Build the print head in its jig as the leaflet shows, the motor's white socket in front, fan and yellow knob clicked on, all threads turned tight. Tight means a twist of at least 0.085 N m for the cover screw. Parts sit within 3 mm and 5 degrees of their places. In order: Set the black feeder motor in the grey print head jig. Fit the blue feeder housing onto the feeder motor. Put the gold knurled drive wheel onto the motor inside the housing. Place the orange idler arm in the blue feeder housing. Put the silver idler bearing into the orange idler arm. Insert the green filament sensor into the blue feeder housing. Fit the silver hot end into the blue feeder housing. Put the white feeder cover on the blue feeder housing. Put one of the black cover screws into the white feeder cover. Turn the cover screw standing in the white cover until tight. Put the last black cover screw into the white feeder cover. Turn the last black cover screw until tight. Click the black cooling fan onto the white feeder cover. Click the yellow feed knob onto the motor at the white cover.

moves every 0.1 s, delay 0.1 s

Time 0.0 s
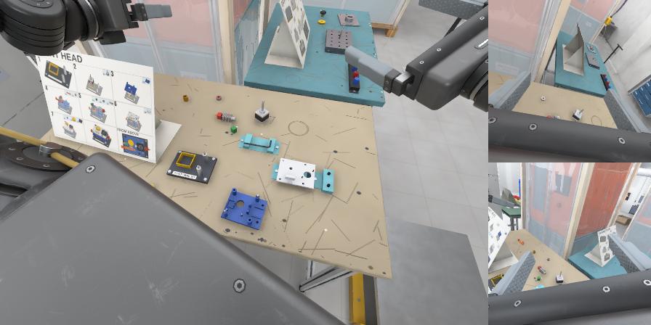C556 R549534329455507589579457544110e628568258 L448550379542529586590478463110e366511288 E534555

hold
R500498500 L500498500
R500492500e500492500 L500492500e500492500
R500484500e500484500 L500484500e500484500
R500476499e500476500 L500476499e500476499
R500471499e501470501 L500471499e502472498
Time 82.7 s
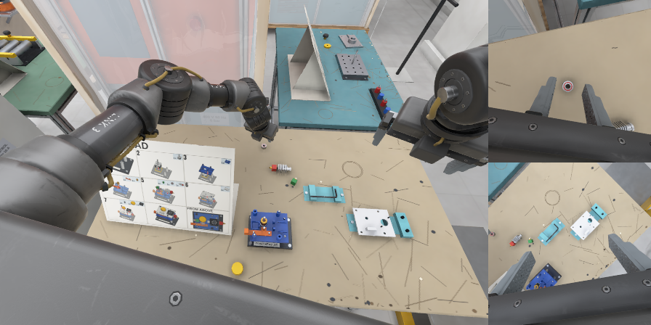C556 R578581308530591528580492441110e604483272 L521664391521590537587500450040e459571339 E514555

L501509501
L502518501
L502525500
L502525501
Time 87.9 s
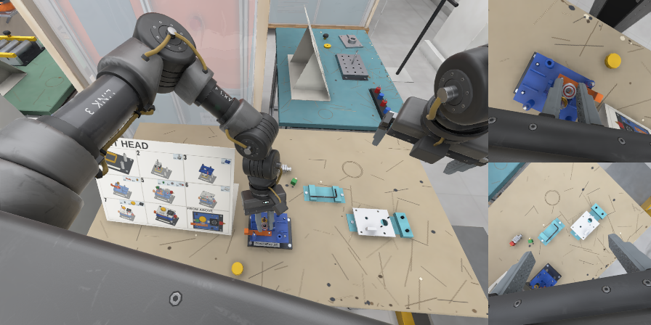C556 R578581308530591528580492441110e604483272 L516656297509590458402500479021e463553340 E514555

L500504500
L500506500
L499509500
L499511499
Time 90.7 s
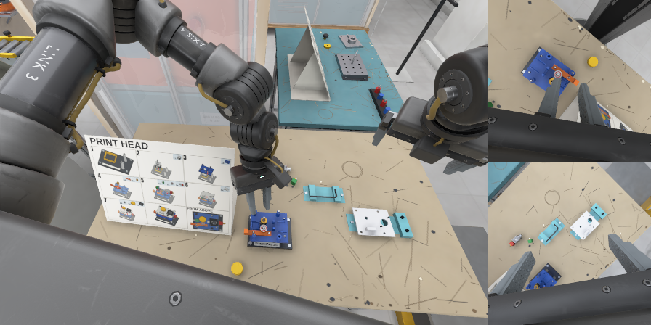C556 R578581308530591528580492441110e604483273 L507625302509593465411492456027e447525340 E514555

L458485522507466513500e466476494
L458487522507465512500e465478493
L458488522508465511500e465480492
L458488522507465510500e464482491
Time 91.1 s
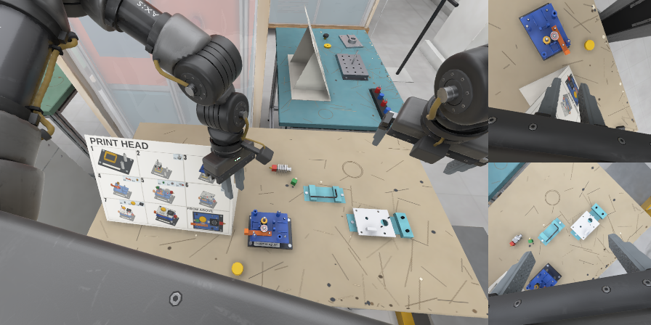C556 R578581308530591528580492441110e604483272 L491620310506597477442485420027e434516337 E514555

L458488522508465508500e464482489
L458487522508465507500
L458487522509465506500
L458486522508464505500e459492485
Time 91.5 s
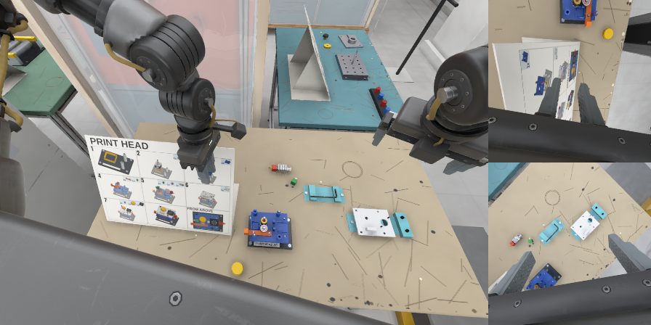C556 R578582308530591528580492441110e604483273 L475615318504599489486490402027e419510332 E514555

L458486522509464504500e456499486
L458487522509464503500e457500484
L458487523509464502500e460499482
L458487522509464501500e457505482
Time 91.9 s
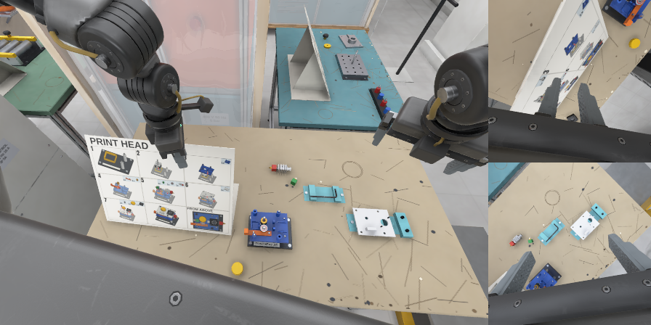C556 R578581308530591528580492441110e604483272 L458609327502600503533502406027e402510326 E514555

L458486522510464499500
L458486522510464498500
L458486522510464497500
L458486522510465496500e464503473
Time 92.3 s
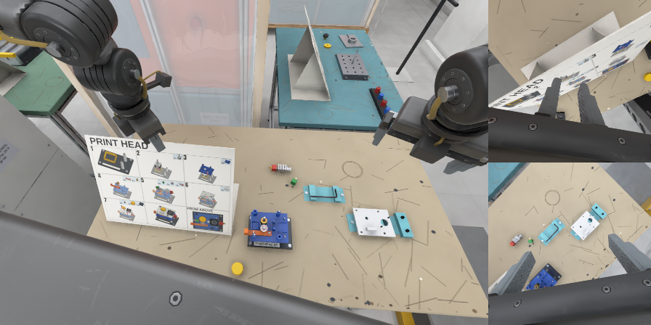C556 R578581308530591528580492441110e604483272 L444605334500599513569510429027e389512320 E514555

L458486522511465495500e467502472
L458486523511465494500e468504471
L459486522511466493500
L459486522511466492500
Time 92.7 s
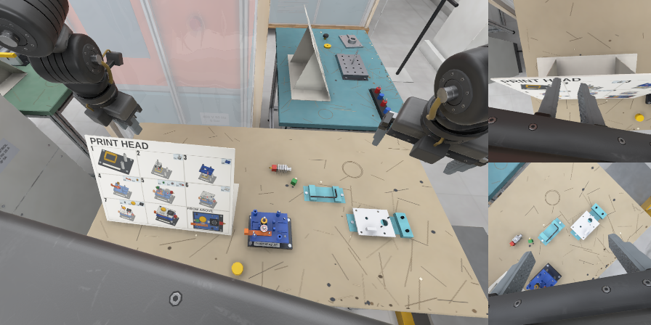C556 R578581308530591528580492441110e604483272 L426599344497596528596510475027e372515306 E514555

L461488520511469492500
L470497515508476493500
L483507509505486496500
L493509504
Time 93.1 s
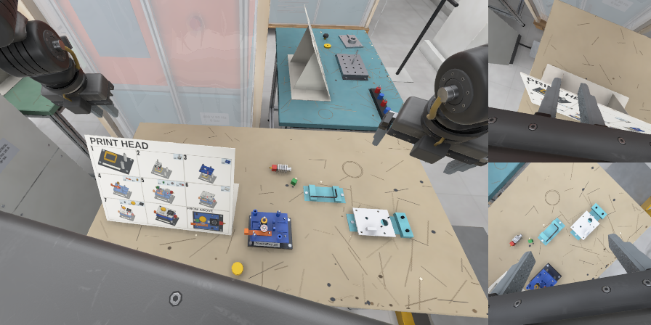C556 R578581308530591528580492441110e604483272 L413596350495593537599501513027e364522299 E514555

L499505502501498500500
hold
hold
hold
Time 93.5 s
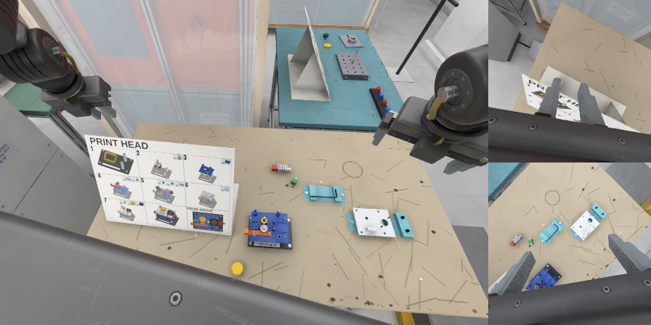C556 R578581308530591528580492441110e604483272 L412598351494592538599500516027e363523299 E514555

R495512506500500500460
R490526513500500501460
R484544522501500501460
R480553528501499501460
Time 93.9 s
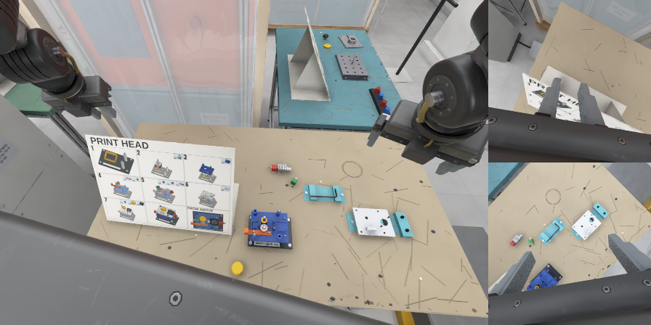C556 R576587311530591528580492440097e601489282 L412598351494592539599500516027e364523299 E514555

R477560530501499501460e473547549 L500500501
R476560530501499502461e474550544
R476560529502499502500e474552539
R476560528e476555535
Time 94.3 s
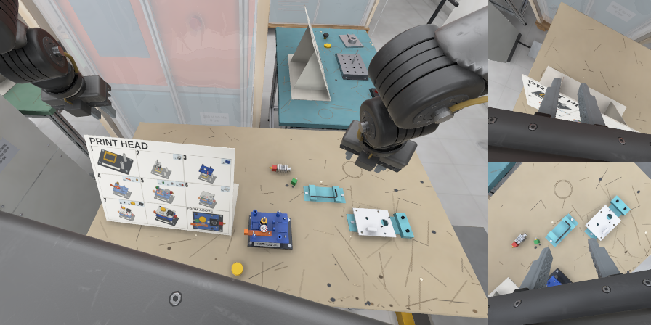C556 R568607321528591529580494441047e593503294 L412598351494592538599500516027e364522298 E514555

R477561529502499502500e476556529
R477561530e477556524
R477561531502500502500e479560520
R476560530502500502500e483566516
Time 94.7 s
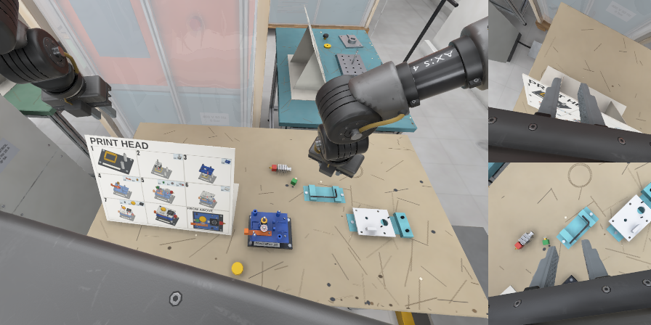C556 R558633333526592530581496441036e582530308 L412598351494592538599500516027e363522299 E514555

R477559529502499502500e485564511
R478557528502499502500e487564506
R482546524e487552502
R487534517
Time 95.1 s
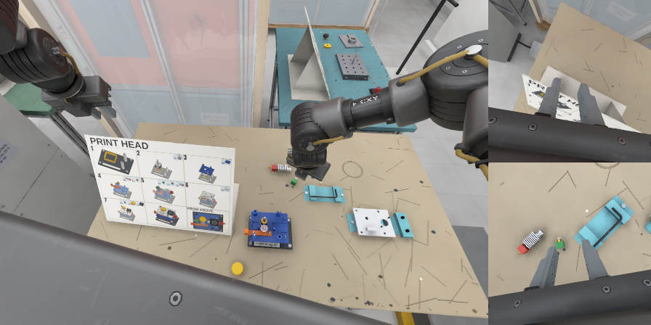C556 R550655344524592532581499442036e576554311 L412598351494592538599500516027e364522299 E514555

R493517510
hold
R500500501
hold
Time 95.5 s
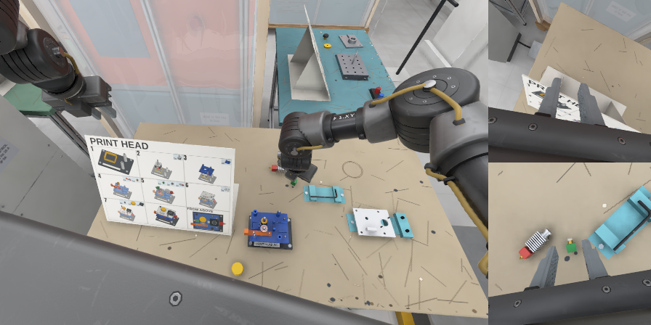C556 R547662348524591532581499442036e574559311 L412598351494592538599500516027e364523299 E514555

hold
hold
R500509501e502510499
R500518501e505522497
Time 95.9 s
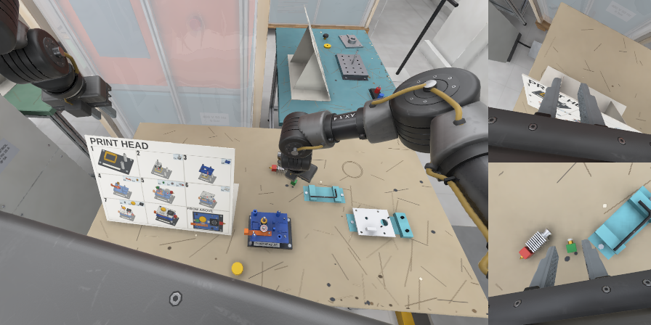C556 R547662348524591533581500442036e574559311 L412598351494592538599500516027e363523299 E514555

R501525501
R502525501501500500500
R501522501
R500517499
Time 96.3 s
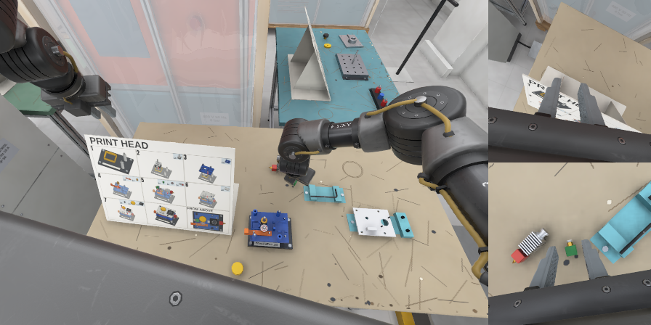C556 R547670348524591533581500442036e574566310 L412598351494592538599500516027e363522299 E514555

R500509500
hold
hold
hold
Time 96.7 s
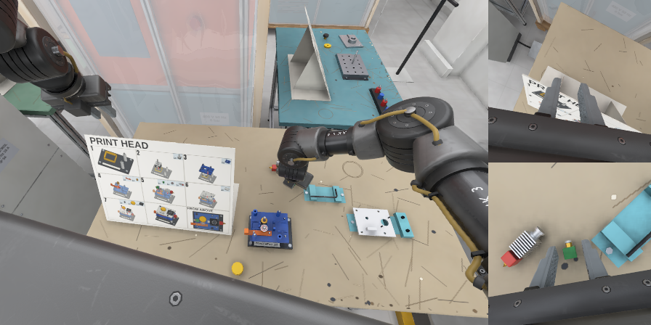C556 R547674348524591533581500442036e574570309 L412598351494592538599500516027e364522299 E514555

R500500500500500500464
hold
hold
hold
hold
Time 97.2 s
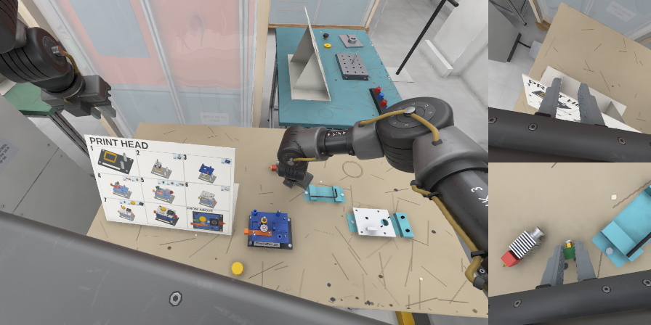C556 R547675348524591533581500442017e574570309 L412598351494592538599500516027e363522299 E514555

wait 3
R500495500
R500489499499499500500
R495482494497493500500
R490480487494485500500
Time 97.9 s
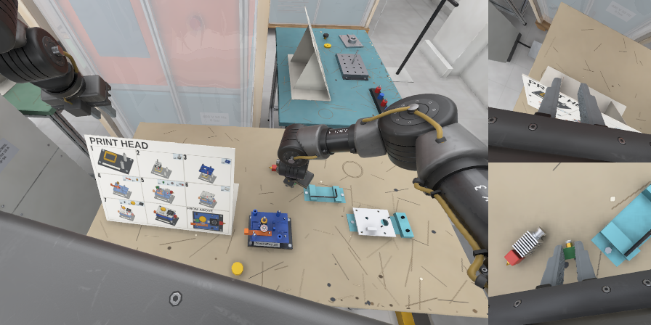C556 R547671348523592533583499444017e575567310 L412598351494592538599500516027e364522299 E514555

R484480481491475500500
R480483476490469501500
R477484474490466501500
R478485473491465502500e508476501
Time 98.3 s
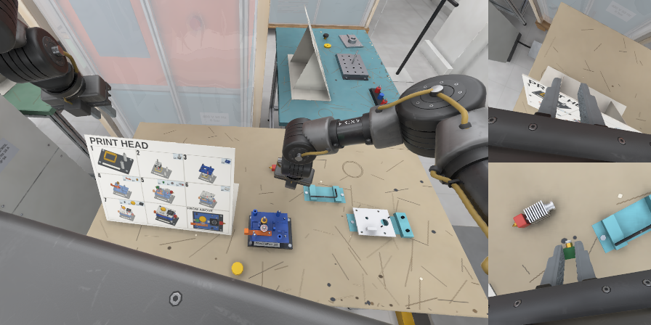C556 R541665341513595529596495473017e577561311 L412598351494592538599500516027e364522299 E514555

R478485473492465502500e505478500
R477485473493464503500
R477485473494464503500
R478486473496465504500
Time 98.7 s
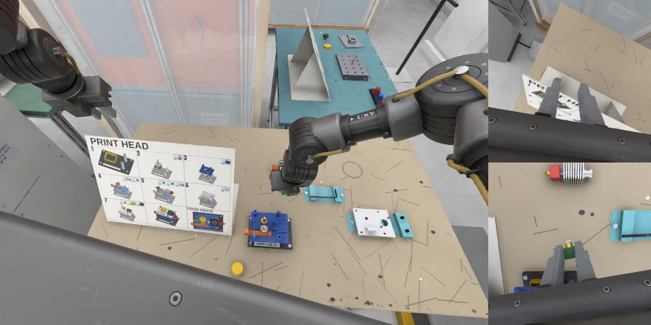C556 R531659329497598521597498526017e581552311 L412598351494592538599500516027e364523299 E514555

R478485473497465505500
R477484473498464505500
R477484473500464506500
R477484473501464506500e507488498
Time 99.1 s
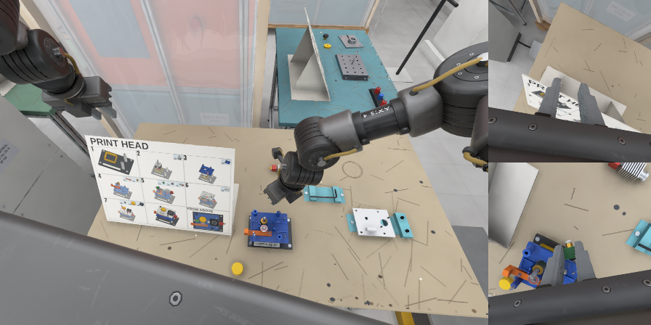C556 R523654320484598515578503563017e583548310 L412598351494592538599500516027e363523299 E514555

R478484473502465507500e507490498
R478484474504465508500e507491498
R478484474505466509500
R479488474506467509500
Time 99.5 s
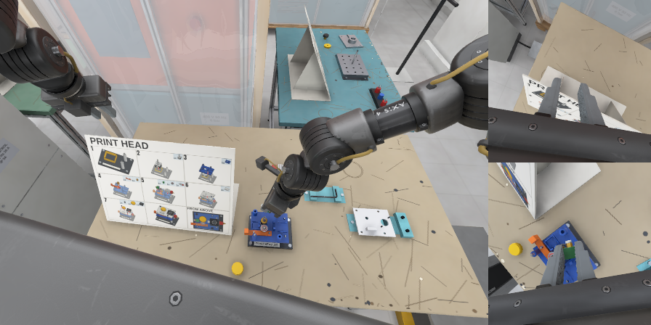C556 R514647308468594507535505594017e586543310 L412598351494592538599500516027e364523299 E514555

R482501478506472507500
R486516483505479506500
R492527491503488504500
R497526497
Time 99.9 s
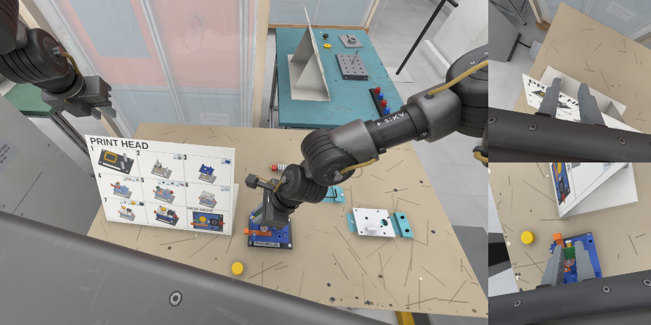C556 R508649302460591502507501600017e587547310 L412598351494592538599500516027e364523299 E514555

R500517499
R501507500
hold
hold
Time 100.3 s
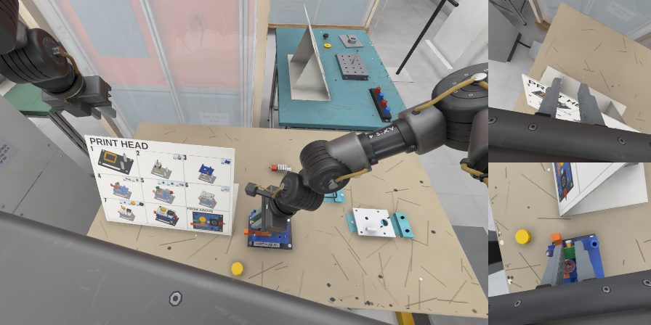C556 R508655302458591502505500600017e587555309 L412598351494592538599500516027e363523299 E514555

L500500500
R500500500
R499502501500500501500
R499503501500500502500
R500505501
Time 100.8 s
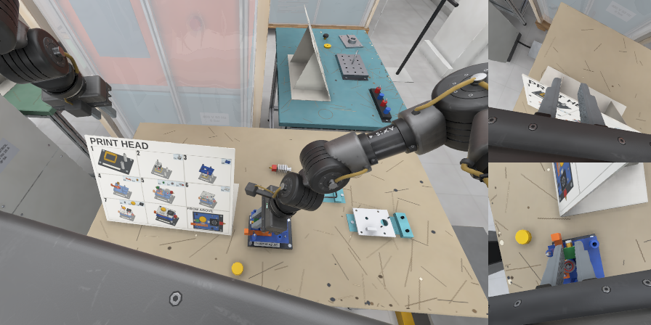C556 R508655302458591502505500600017e587555309 L412598351494592538599500516027e364523299 E514555

R500507500
R500511500
R500512500e503515498
R500510500e506516497
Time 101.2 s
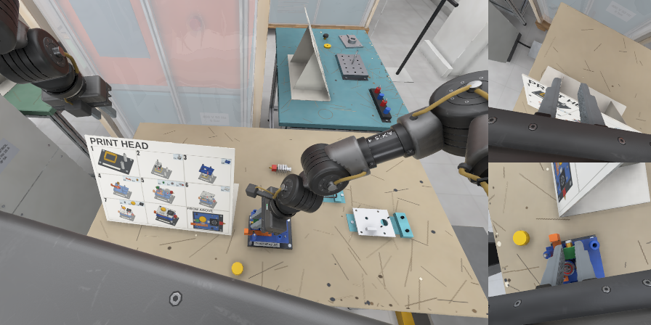C556 R508659302457590502505500600017e588560309 L412598351494592538599500516027e363523299 E514555

Re506513497
R500502500
hold
hold
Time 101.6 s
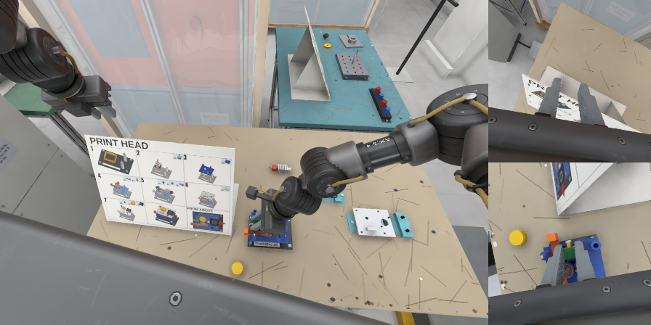C556 R508660302457590502505500600017e590563308 L412598351494592538599500516027e363522299 E514555

hold
R500501500500500500510
R500501500500500500506
hold
hold
